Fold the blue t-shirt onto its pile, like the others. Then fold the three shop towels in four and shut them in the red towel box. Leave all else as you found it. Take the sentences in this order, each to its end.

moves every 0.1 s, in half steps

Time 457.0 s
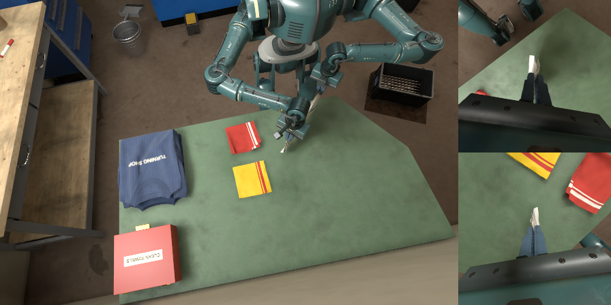C568 R543722352500600500419500558002e476669386 L581723405500600500581500442005e656669407

hold
hold
hold
hold
hold
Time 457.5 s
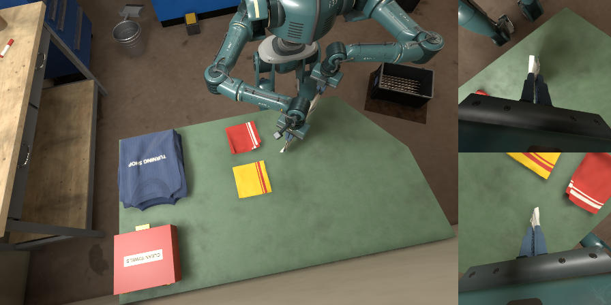C568 R543722351500600500419500558002e476669386 L581723405500600500581500442005e656669407

R498500502 L498500504
R484500512 L484500514
R467500527 L469502527
R453502537 L455504537
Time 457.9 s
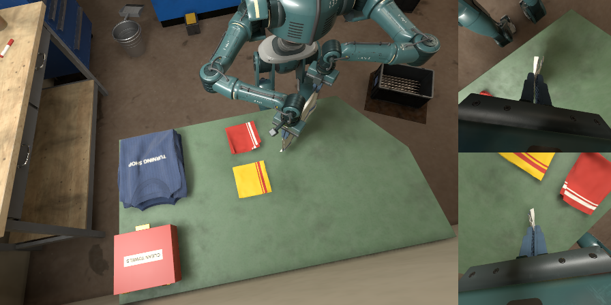C568 R539722354500600500419500558002e472669388 L578723408500600500581500442005e652670406

R449506541 L451506543
R459510535 L459508535
R474512523 L474512523500500502500
R494518506502500504500 L496518506502500504500
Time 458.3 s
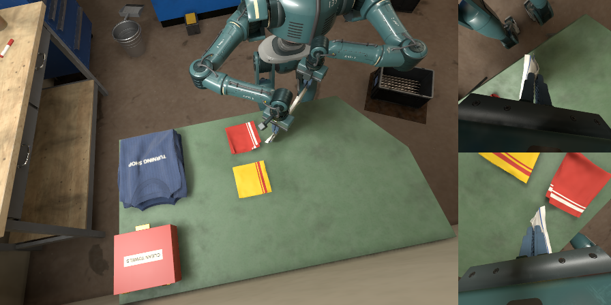C568 R530724362500600500419500558002e462670394 L569725415500600500581500441005e643671402

R512526492504500506500 L514526492504500506500
R530534479506500508500 L528534479506500508500
R539540473506500508500e557512469 L537540473506500508500
R539542473504500506500e555512473 L539540473506500506500
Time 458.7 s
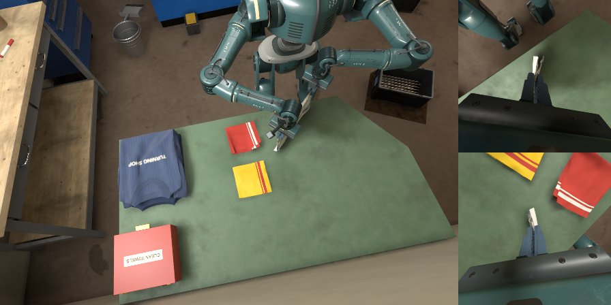C568 R537732357494600505419492558002e471672388 L575733411494600504581507442005e652676406

R535540475502500504500e550514479 L535538475504500506500
R534538477502500504500 L532538477502500506500
R534538477502500506500 L533538475502500504500
R533540475502498506500 L533538475504500504500
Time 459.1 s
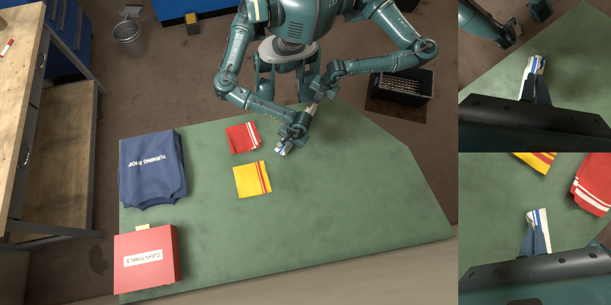C568 R543740353491599507419489558002e483676384 L582741406491599506581511442005e661681412

R533540475502498504500 L533538475504500504500
R534538477502500502500 L533536475502500504500
R534538477502500502500 L533536475502500504500
R535538475502500504500 L533538475
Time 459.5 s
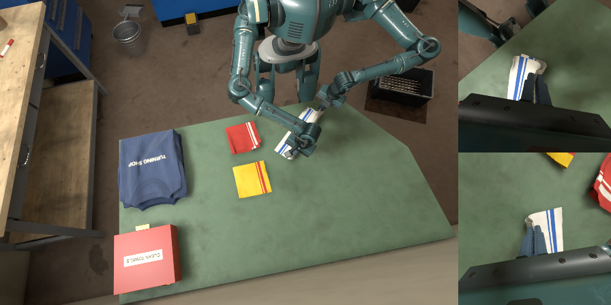C568 R552749346488599509419485557002e495680382 L590750400488599509580515442005e667684417

R535538475 L533538475502500502500
R535538477500500502500 L533536475502500504500e516504516
R535536475502500502500 L535534473
R535534475 L537532473500500502500
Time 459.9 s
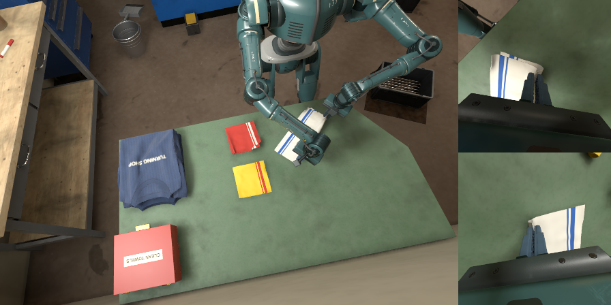C568 R560758341486598511420483557002e510685382 L598758394486599510580517442005e670685421

R535530475500500502500 L537530473
R530522479 L530522477
R522516486 L520514484
R510508492 L512506492
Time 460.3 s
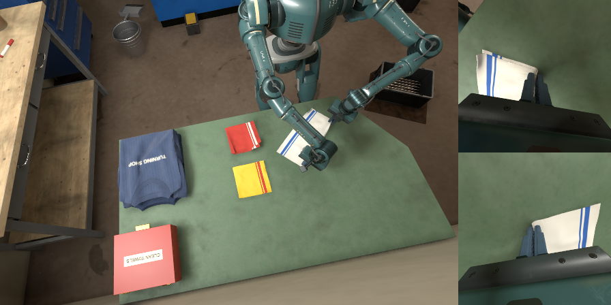C568 R566762337486598510420482557002e525688385 L604763390486599510580517442005e672687423

hold
hold
hold
R500500498500500500510 L500500500500500500496
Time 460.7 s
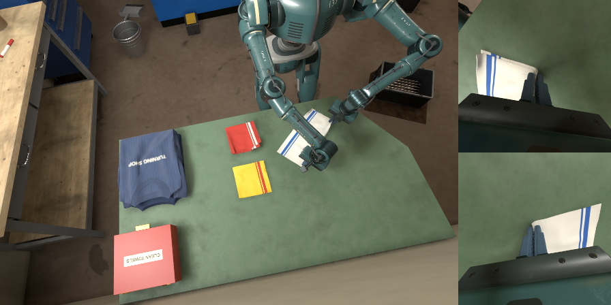C568 R566762337486598510420483557002e526688385 L605763390486599510580517442005e672687423

R502500498498500498512 L500500500500500498509
R504500498 L502500498498500496500
R504500496498500496511 L506500496498500496517
R508498494498500496500 L508498494496500496500
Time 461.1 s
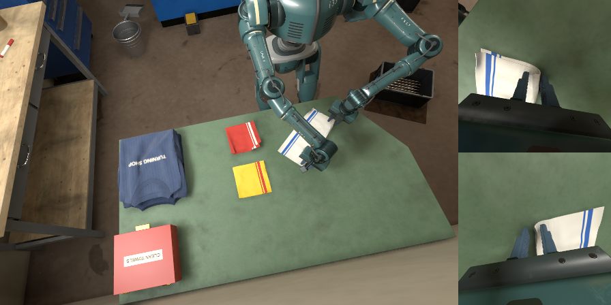C568 R567762336488599509419485557024e525688385 L605763389488599508580514442025e672686423

R508498494496500496512 L510498494496498496512
R512498494496500496500 L510498494498500496500
R510498490498500494504 L512500492498500496504
R516498488496500492500 L516500488496500494500
